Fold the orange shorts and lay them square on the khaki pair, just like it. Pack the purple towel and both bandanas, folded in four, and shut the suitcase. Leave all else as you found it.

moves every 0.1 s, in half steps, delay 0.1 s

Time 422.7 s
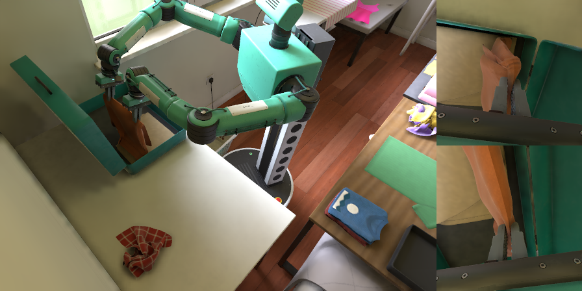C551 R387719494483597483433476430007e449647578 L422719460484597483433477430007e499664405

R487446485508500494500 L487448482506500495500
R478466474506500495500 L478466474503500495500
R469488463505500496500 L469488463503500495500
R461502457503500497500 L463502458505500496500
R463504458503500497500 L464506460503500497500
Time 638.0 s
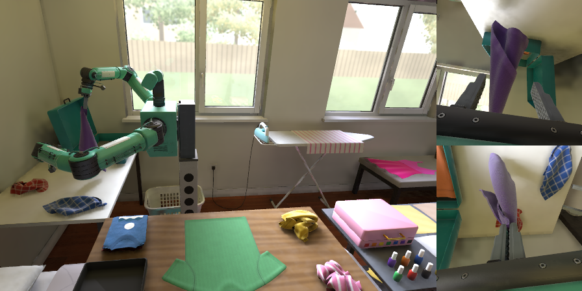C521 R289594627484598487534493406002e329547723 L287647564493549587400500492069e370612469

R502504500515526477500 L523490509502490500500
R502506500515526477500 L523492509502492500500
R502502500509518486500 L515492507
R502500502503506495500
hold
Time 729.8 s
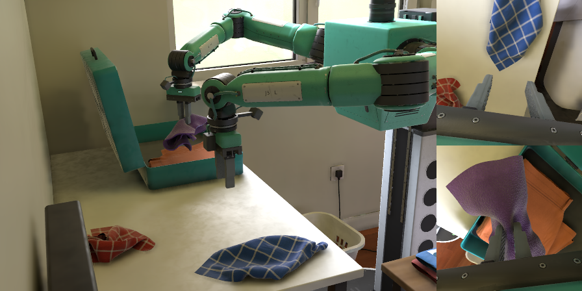C519 R465623665500600500408500540014e517545738 L498616514501600500533500406051e583551475

R470494585502472501500
R470494585501472503500
R470494585502474501500
R467496586500474500500
R468496584500472500500e515506515
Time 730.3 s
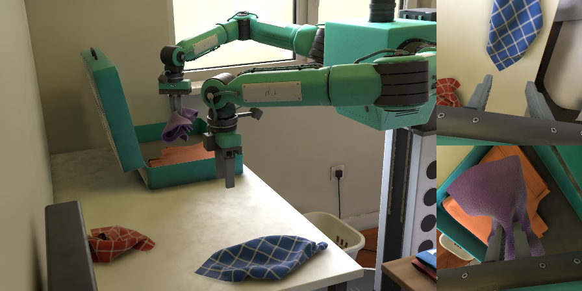C519 R456622688500600500402500518013e525548748 L498616514501600500533500406051e583551475

R469496582502472501500e512502512
R465502576502474501500
R462510568502478501500
R460516563502480501500
R460516563502480501500
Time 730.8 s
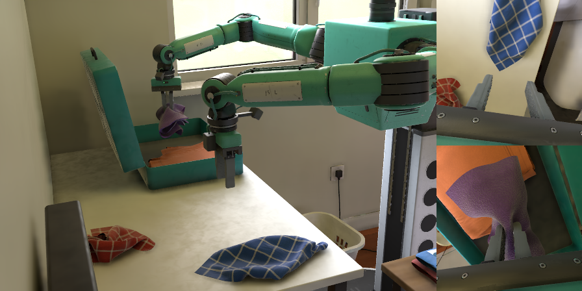C519 R446623708500600500400500497013e528551751 L498616514501600500533500406051e583551475

R460516563499480502500
R459516565499478502500
R459516565502478501500e475506476
R460514563502480501500e471506472
R460514563502480501500e468510469
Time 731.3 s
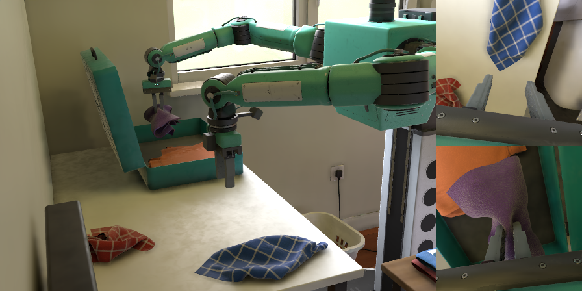C519 R435629725500600500402500479013e524553748 L498616514501600500533500406051e583551475

R460518561502480501500e465518465
R469532547502484501500e468522464
R476548531501490503500e467530466
R482556523501492503500e469536467
R485552520500494500500e468534462
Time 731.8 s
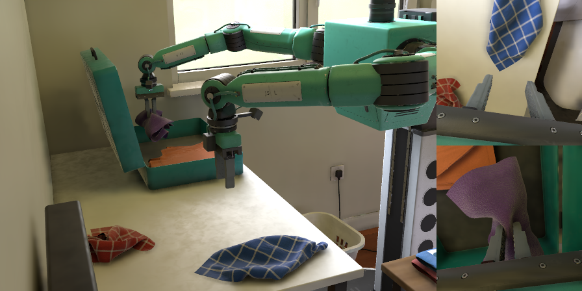C519 R426638738500600500405500468013e517558741 L498616514501600500533500406051e583551475

R492532514500496500500
hold
hold
hold
hold
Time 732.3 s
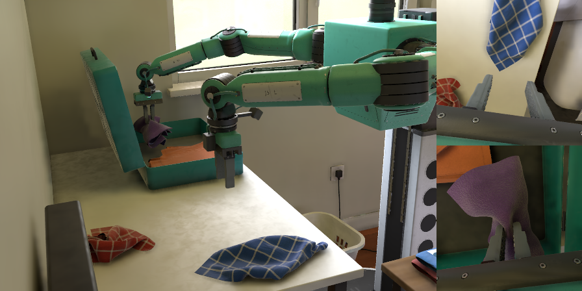C519 R424644741500600500406500466013e514562737 L498616514501600500533500406051e583551475

hold
R503496497
R504494495
hold
hold
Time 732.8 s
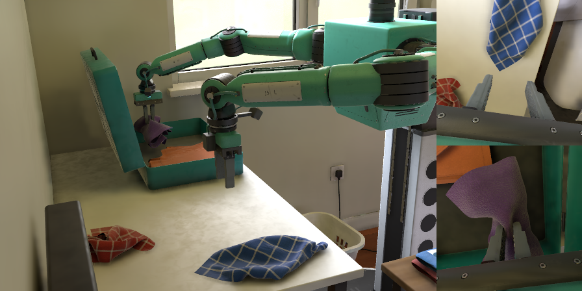C519 R424644740500600500406500466013e514562737 L498616514501600500533500406051e583551475

hold
hold
hold
hold
hold
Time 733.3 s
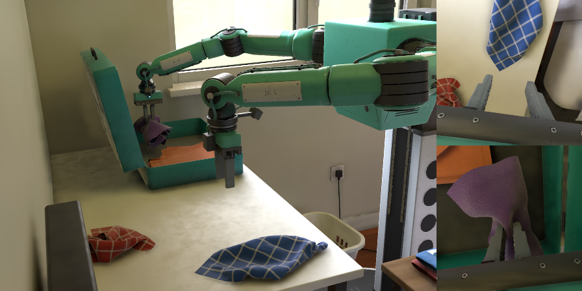C519 R424644740500600500406500466013e514562737 L498616514501600500533500406051e583551475

hold
hold
hold
R506518502
R507540505
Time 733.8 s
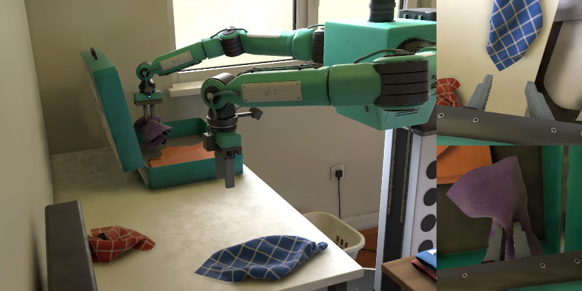C519 R424644740500600500406500466013e514562737 L498616514501600500533500406051e583551475

R507550505500500500500
R505548504
R502540505
R497532501
R494526498
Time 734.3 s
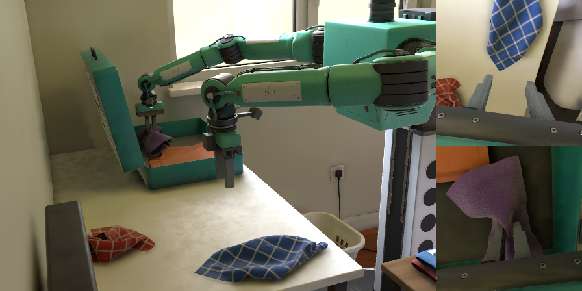C519 R424657742500600500406500467013e512568734 L498616514501600500533500406051e583551475

R494526499
R494528499
R496526500
R501516498
hold
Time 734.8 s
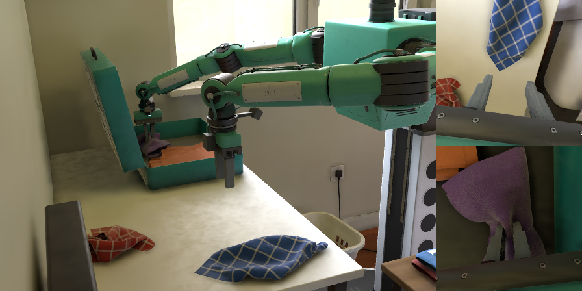C519 R422664742500600500406500467013e508576727 L498616514501600500533500406051e583551475

hold
hold
R503496499
hold
R503500497
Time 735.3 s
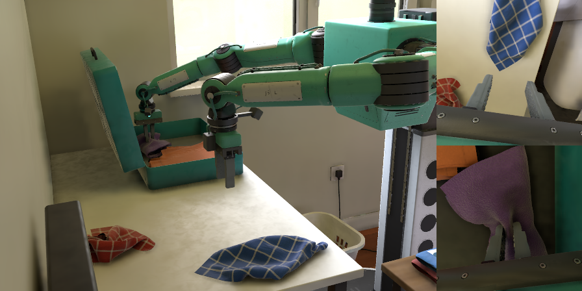C519 R422665742500600500406500467013e508577726 L498616514501600500533500406051e583551475

R501508498
R500518500
R500522500
R501522498
R503514499503500499500
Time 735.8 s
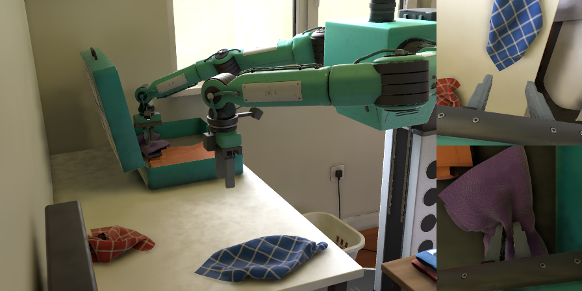C519 R421668742500600499406500467013e507581722 L498616513501600500533500406051e583551475

R504510500
hold
hold
hold
R504510500500498500505
hold
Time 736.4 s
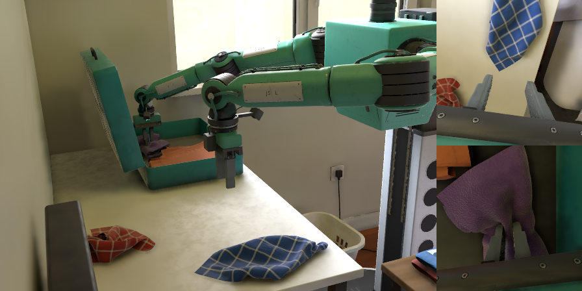C519 R421668742500600500406500467013e506583719 L499616513500600500533500406051e583551475

R504510500502502501510
R506508501502502501506
R506504501500500500493
hold
R505504498500500500510
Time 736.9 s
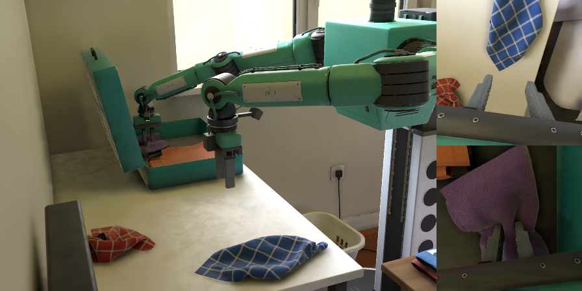C519 R421669742500600500406500467019e506583719 L498616514501600500533500406051e583551475

hold
hold
hold
R507500499500500500510
hold
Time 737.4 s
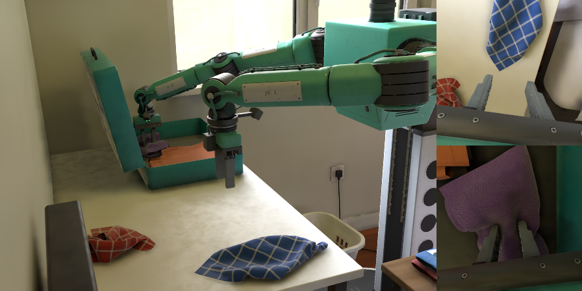C519 R421669742500600500406500467037e506584719 L498616513501600500533500406051e583551475

R505500498499500502510
hold
R506498501500500500510
hold
R505498498502500501509
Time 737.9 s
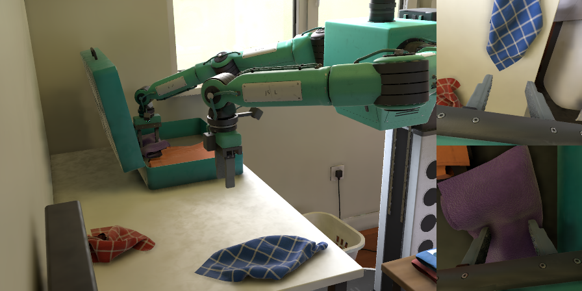C519 R421670742500600500406500467058e506583720 L498616514501600500533500406051e583551475

hold
R505496498499500502510
hold
R504494500
hold
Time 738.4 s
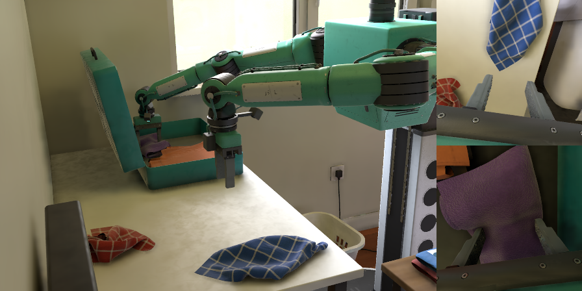C519 R421670742500600500406500467077e506583721 L498616514501600500533500406051e583551475

hold
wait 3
R508496497
hold
hold
R505496498
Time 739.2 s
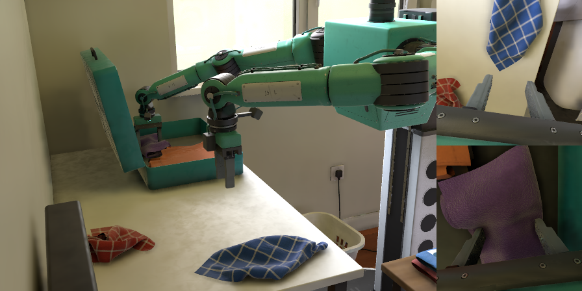C519 R421670742500600500406500467077e507582722 L498616514501600500533500406051e583551475

hold
R505494498
R507476499
R509450499
R509432499
R510430498501500498500
R515426496
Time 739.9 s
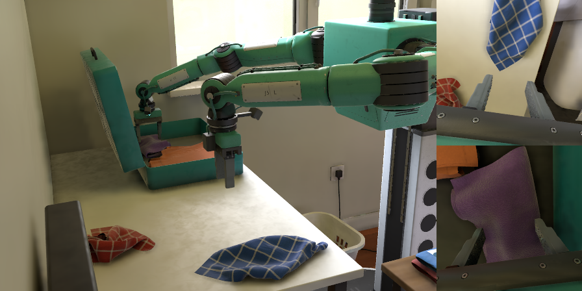C519 R422662742499600500406499467077e509574728 L498616514501600500533500406051e583551475

R520422493
R526418496e527444542
R527418494e527450533
R527416494e527454529
R525420493e528468527
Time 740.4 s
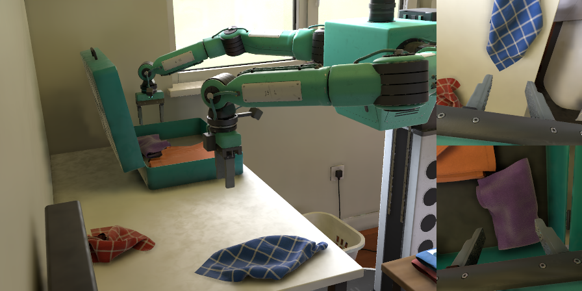C519 R426642741500600501406500467077e516560740 L498616514501600500533500406051e583551475

R519444495e513478514
R510476498e504494502
Re494502493
hold
hold
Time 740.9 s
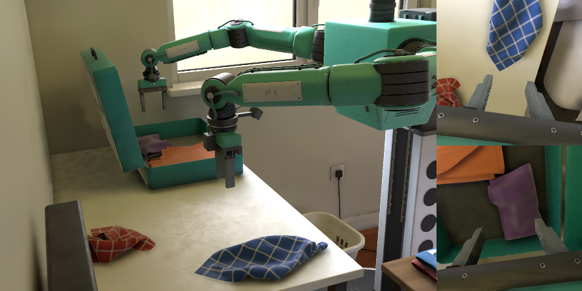C519 R429631741500600500406500467077e521555744 L498616514501600500533500406051e583551475

R522496499497498512500
R546498500494496524496
R562498503491494531500
R564498499490492533500
R563498496490492533500
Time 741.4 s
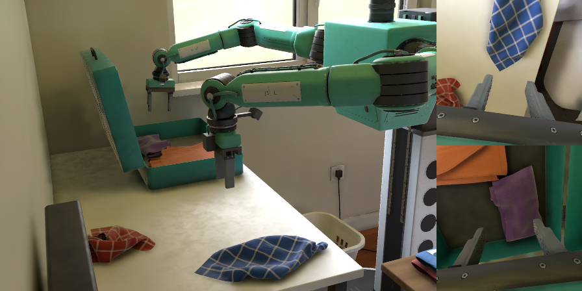C519 R436631741487599497407487464073e534557757 L498616514501600500533500406051e583551475

R559498495490492533497
R560498497490492533500
R562498498490492533500
R562496498490492533500
R562496498490492533496e603540523
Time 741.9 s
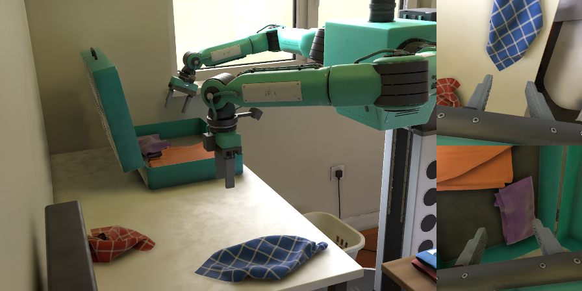C519 R450632741461591488417460461070e563566772 L498616513501600500533500406051e583551475

R562496498492492534500e607546515
R560496497491494531500e603546508
R543494497493496521500e566526502
Re526510500
hold
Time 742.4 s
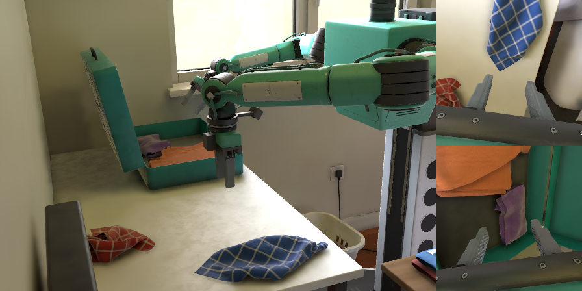C519 R466631741437575478436434460066e590576776 L499616514501600500533500406051e582551475

R498498499500500500500
hold
R504504500e497504501 L504504500e500510500
R504520500e496518500 L504520500e499524502
R503536499e496536500 L503538499e497542501
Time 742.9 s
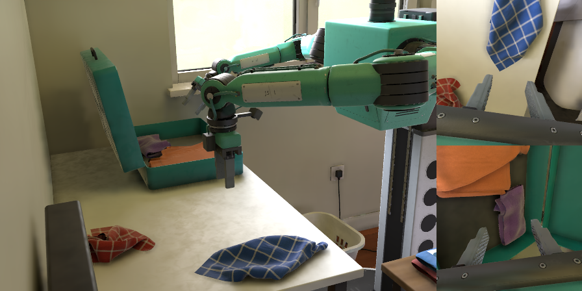C519 R466631741437574478436434460066e590577776 L498616514501600500533500406051e582551475

R501548498e494540499 L501550498e497548501
R501548498e494538499 L501550498e497546501
R503540499e496534500 L503540499e497540501
R503530499e496534500 L503532499e499536502
R503530499e497540501 L503532499e499538502
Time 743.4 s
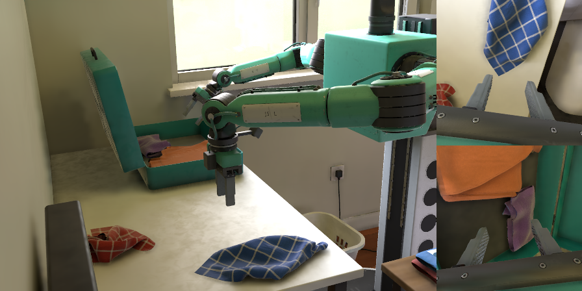C519 R466643740437574478436434460066e590587776 L498628514501600500533500406051e582562475

R503526499e498544499 L503528499e499536502
hold
hold
hold
hold
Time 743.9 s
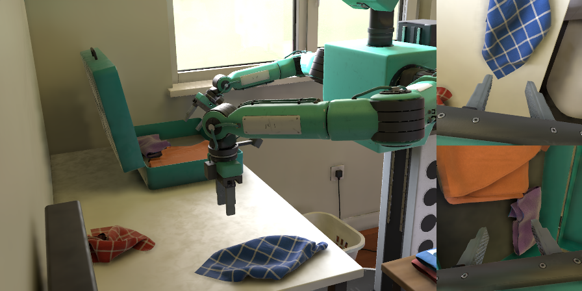C519 R466648741437574478436434460066e590594776 L498633514500600500533500406051e582568475

hold
R468496499503502488496
R435492498506504476492
R416490497506506472500
R418490499506506472496
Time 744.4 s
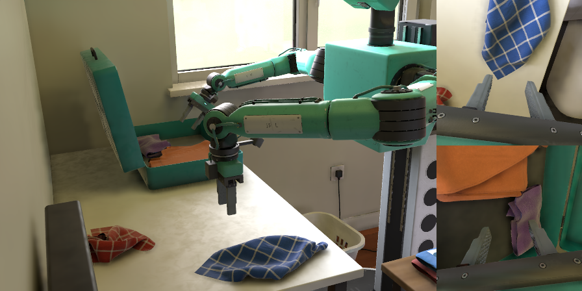C519 R462648741441578479433438460058e580590775 L499633514500600500533500406051e582568476

R421488501506506472500
R422486499506508472496
R422486499506508472500
R423490497506506472500
R432510497507506475500
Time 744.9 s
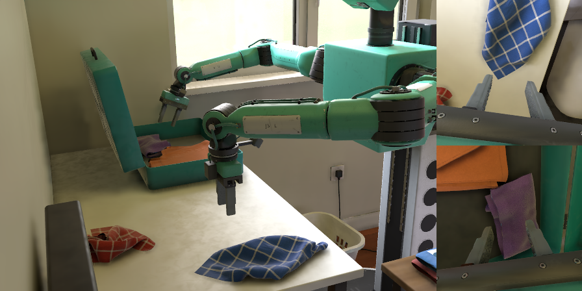C519 R438646741464592486415462463050e548578766 L498633514501600500533500406051e582568475

R442530499509506478500e393478419
R449540502511506479500e396492412
R450536500511504479496
R453538497509504480500
R455536498508504482500
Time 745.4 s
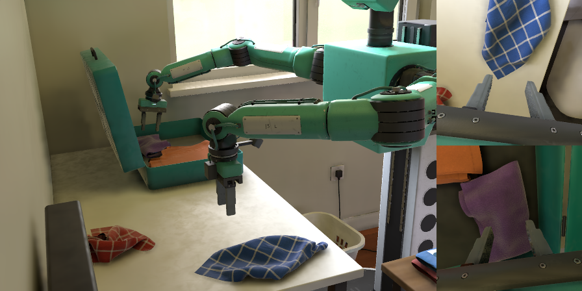C519 R422653740485599494408484465047e520574744 L498633514501600500533500406051e583569475

R470526500506504487500
hold
hold
R506494502502500501500
R504496500
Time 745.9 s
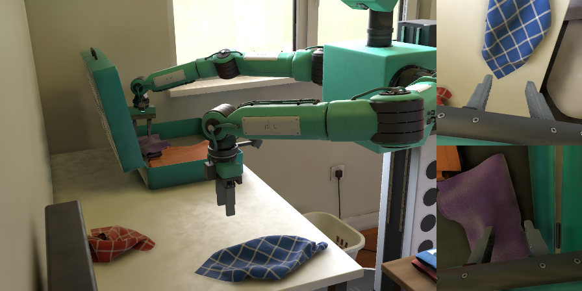C519 R415659740495600498406495467046e508582727 L498633514501600500533500406051e583569475

hold
R502506496
R502518494
R501528494
R501530494
